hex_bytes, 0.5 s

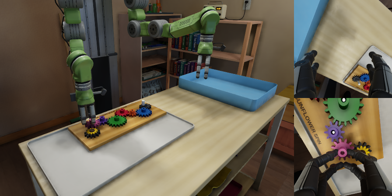R -251 436 735, 0 100 0, 44 0 -90, 16, tips 18 -17 146, 18 15 146, -18 7 143, -18 -6 143. L 281 283 966, 0 100 0, -28 0 -96, 126, tips 18 74 147, 18 -74 147, -18 -74 147, -18 74 147. Camera 1279, 0 41 91, 100 -1 0

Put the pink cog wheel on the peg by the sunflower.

80C80088B800800800FD3800800800800800800800800800800800800800800800800800800000800800800800800800800800800800800800
